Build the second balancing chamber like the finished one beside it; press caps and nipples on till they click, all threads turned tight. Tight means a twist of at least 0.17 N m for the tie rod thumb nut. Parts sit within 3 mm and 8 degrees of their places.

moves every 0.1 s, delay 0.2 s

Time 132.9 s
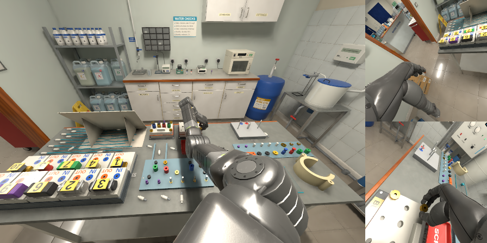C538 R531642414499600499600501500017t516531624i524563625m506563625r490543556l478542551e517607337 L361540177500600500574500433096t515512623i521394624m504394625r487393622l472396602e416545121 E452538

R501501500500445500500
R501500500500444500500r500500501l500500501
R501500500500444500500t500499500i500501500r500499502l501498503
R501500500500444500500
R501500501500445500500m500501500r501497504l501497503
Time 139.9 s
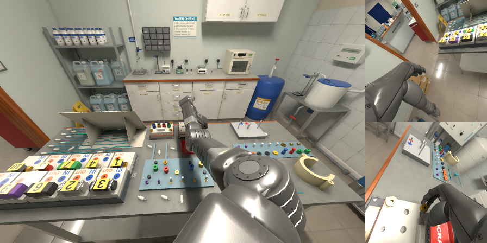C538 R531643414500600500596500472014t515532624i524562625m506562624r490543556l478541551e516598343 L361540177500600500574500433096t515512623i521394624m504394625r487393622l472396602e416545121 E452538

R500499502500481499500t499499500i500501500m501501500
R500499502500465500500t499499500i500502500m500502500
R500500501500452500500t500498500i500502500m500502500
R500500501500446500500i500502500m500502500e533541468
R500500500500445500500i500500499m500501499
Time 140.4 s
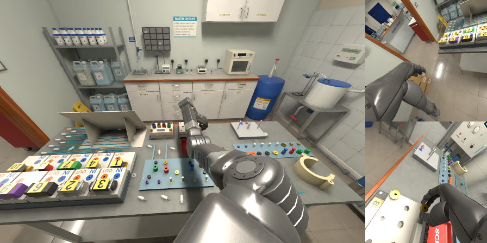C538 R531643414499600500600501500018t514531624i524564625m506563625r490543556l478541551e518607337 L361540177500600500574500433096t515512623i521394624m504394625r487393622l472396602e416545121 E452538

R501499500500445500500
R501499500500445500500i500499500
R500499501500444500500t500499500i500500501r500499501l500499501
R500500501500444500500i500501501m500501501r500499502e548501489
R501500501500445501500i500501500
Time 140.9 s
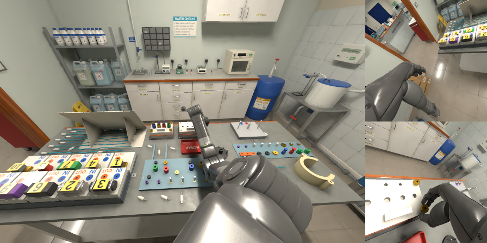C538 R531643414500600499555500583021t515529624i524564624m506565624r490543556l478541551e537623323 L361540177500600500574500433096t515512623i521394624m504394625r487393622l472396602e416545121 E452538

R501500501500444501500r500499502l500500502
R501499501500444501500t500499500i500501500r500497504l501499505
R501499501500444501500r500499506l501499504
R500500502499445501500e513471525
R500500502499445501500t501505500i500497500m500497500r500500505l500499504
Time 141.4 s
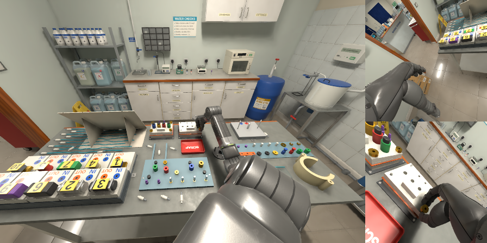C538 R531643414501600500459501591023t515528624i524565625m506566625r490541559l478540554e559619322 L361540177500600500574500433096t515512623i521394624m504394625r487393622l472396602e416545121 E452538

R500499502499445501500i500496500m500496500r500500503
R500499501500456501500t500501500i500496500m500496500
R500499501500494501500t499504499i499500500m500500499
R499499501500531500500t499510497i499499499m500499499r500500498l501501498e509524477
R500500499500551500500t500516495i499496498m500497498r500500497
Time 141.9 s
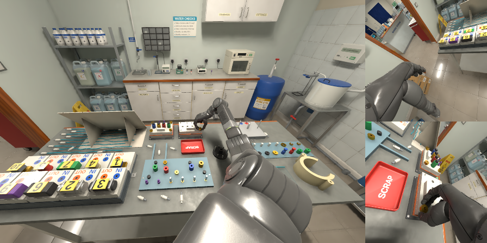C538 R531643414500600500402500521019t517529625i524562625m506562625r490540566l478539559e560602337 L361540177500600500574500433096t515512623i521394624m504394625r487393622l472396602e416545121 E452538

R500499500500557500500l501501497
R499499500500559500500t503514496i500494499m500496499r500500497l501500497e491531472
R498499501500559500500m500495499r500500497l501500498
R498499502500559500500t504512497i499493498r500500497l500500498
R498499502500559500500m500495498r500500497l500500498
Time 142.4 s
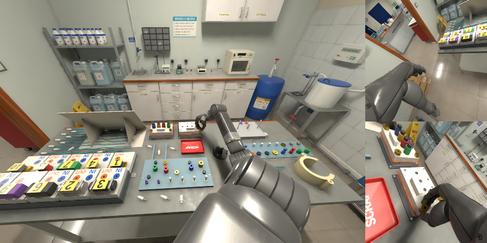C538 R531643414500600499446501584015t513532624i524562625m506562624r490540563l479540556e562616323 L361540177500600500574500433096t515512623i521394624m504394625r487393622l472396602e416545121 E452538

R498499502500559499500
R498499502500559499500t505514496r500501497l500501498
R499499501500559499500
R499498502500558499500
R499498502500559499500r499501499l500501499
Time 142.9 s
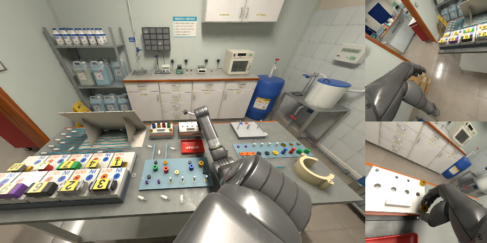C538 R531643414499600499546501589015t513531624i524561625m506561624r490540559l479540553e543623322 L361540177500600500574500433096t515512623i521394624m504394625r487393622l472396602e416545121 E452538

R499498502500558499500
R499498502500555499500
R499498502499549499500r500501499l500501499
R499498502499533499500t503508498i499496499m500497499
R500498502500497499500t501501500i500499500m500499500r500499500l500499500
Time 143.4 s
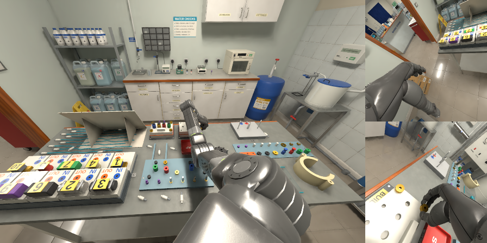C538 R532643414499600500600501508014t514532624i524561625m506561624r490542557l478541552e521610335 L361540177500600500574500433096t515512623i521394624m504394625r487393622l472396602e416545121 E452538

R500498501500468499500t500499500i500501500m500500499r500499501l500499501
R500498501500452500500t500498500m500501500
R500499501500446500500t500498500i500502500m500502500e536538470
R500499501500443500500t500498500
R500500500500442500500i500501500
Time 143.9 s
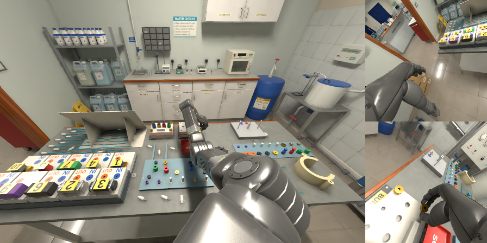C538 R531643414499600500598501520018t514530624i524563625m506563624r490541557l478541552e522613333 L361540177500600500574500433096t515512623i521394624m504394625r487393622l472396602e416545121 E452538

R501499501500443500500
R500500500500442500500t501499500r500500501l501500501
R500499501500442501500r500500502
R501499501500443501500i500501500l500500502
R501499501500443501500m500501500r500500503
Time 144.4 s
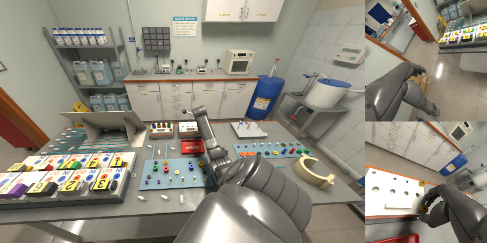C538 R531643414501600499532501595021t514528624i524564625m506564625r490541557l478541552e545623321 L361540177500600500574500433096t515512623i521394624m504394625r487393622l472396602e416545121 E452538

R500501501500443501500i500501500r500500504
R500500502500443501500i500501500l501498503
R501500502500442501500t501502500i500499500m500500501r500499505l501498506
R501499502499444501500t500505500i500496500m500497501
R500500502499447501500m500496500
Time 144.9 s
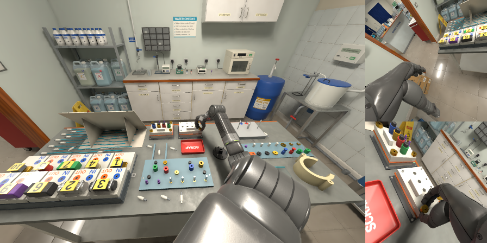C538 R531643414501600500435501576023t515528624i524565625m506565625r490541562l478541555e563614325 L361540177500600500574500433096t515512623i521394624m504394625r487393622l472396602e416545121 E452538

R500499501500473501500t500501499i500501500m500500499
R499499501500514501500t500506498i499501500m500500499r500500499l500500499e504512490
R499500500499544500500t500511497i499498499m500498499r500500497l501500497
R500499499500555500500t501515496i499495498m500495498
R499499499500558500500r500500497l501501497e499532468
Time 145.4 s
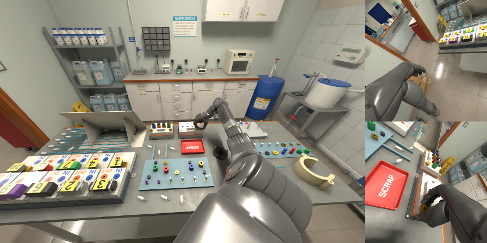C538 R531643414500600500405500530020t516529624i524564625m506563624r490540566l478539560e562603334 L361540177500600500574500433096t515512623i521394624m504394625r487393622l472396602e416545120 E452538

R498499500500558500500t503513497i499495499m500496499r500500497l501501497
R497498501500559500500t504511497i499494499
R497498501500559500500r500500497l500500498
R498499502500559500500r500501497l500500498
R498499502500559499500t505512496l500500498
